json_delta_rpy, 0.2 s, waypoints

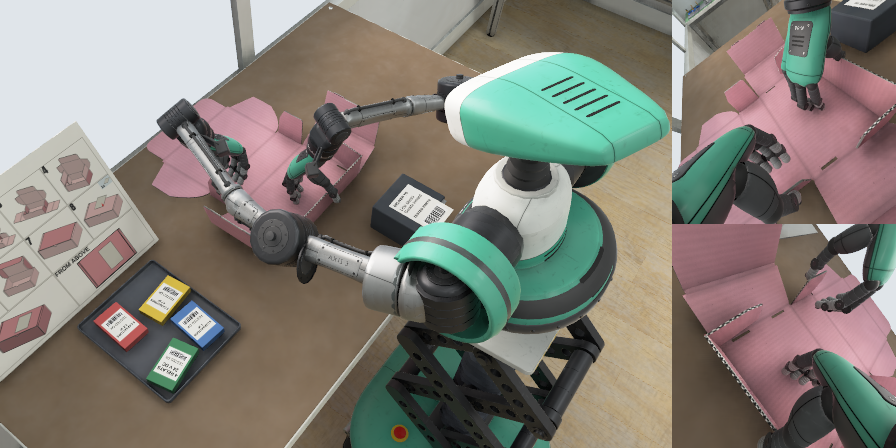R 452 34 34, -34 -11 -94, 88 33 -35, 84, tips 16 -3 125, 21 95 127, 4 96 125, -12 94 122, -28 95 107. L 605 138 66, -12 22 -97, 9 97 21, 37, tips 15 -20 124, 21 -73 126, 4 -73 125, -13 -73 122, -28 -75 109. Base. Camera -107 746 1164, 34 -49 -80, -80 -60 3

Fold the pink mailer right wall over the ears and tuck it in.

{"right": {"position": {"x": 0.9, "y": -2.0, "z": -5.8}, "rotation": {"roll": -0.6, "pitch": 1.1, "yaw": -0.1}, "grip": 0.65, "thumb": {"thumb_x": 0.0, "thumb_y": 19.0, "thumb_z": 1.0}, "index": {"index_x": 0.0, "index_y": -5.0, "index_z": 0.0}, "middle": {"middle_x": 0.0, "middle_y": -5.0, "middle_z": 0.0}, "ring": {"ring_x": 0.0, "ring_y": -2.8, "ring_z": 0.0}, "little": {"little_x": 0.0, "little_y": -2.4, "little_z": 1.3}}, "left": {"position": {"x": 1.2, "y": -1.6, "z": -2.0}, "rotation": {"roll": 0.0, "pitch": 0.1, "yaw": 0.0}, "thumb": {"thumb_x": 0.3, "thumb_y": 0.4, "thumb_z": -0.1}, "index": {"index_x": 0.0, "index_y": -0.2, "index_z": 0.0}, "middle": {"middle_x": 0.0, "middle_y": -0.1, "middle_z": 0.0}, "ring": {"ring_x": 0.0, "ring_y": -0.1, "ring_z": 0.0}, "little": {"little_x": 0.1, "little_y": -0.2, "little_z": 0.0}}, "base": {"forward": 0.5, "left": -0.3, "turn_left": 0.0}}
